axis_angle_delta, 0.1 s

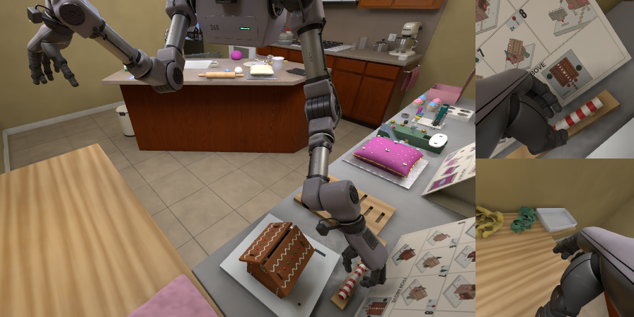R 550 -274 458, 9 2 -100, 23 -97 0, 96, tips 15 -12 123, 26 105 124, 5 106 125, -16 106 122, -40 102 103. L 436 573 42, 0 1 -100, -34 -94 -1, 26, tips 15 -26 124, 22 -67 125, 5 -68 125, -11 -40 66, -27 -37 59. Base. Camera 855 456 630, -71 -40 -57, -48 88 -1

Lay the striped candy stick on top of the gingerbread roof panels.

right position: 0.0 0.0 0.0
left position: 0.0 0.0 -1.2; rotation: 0.82 -0.52 0.25 0.1; gripper: 2.6; thumb: 0.0 0.0 0.0; index: 0.0 0.0 0.0; middle: 0.0 0.0 0.0; ring: 0.0 0.0 0.0; little: 0.0 0.0 0.0
base: 0.0 0.0 0.0
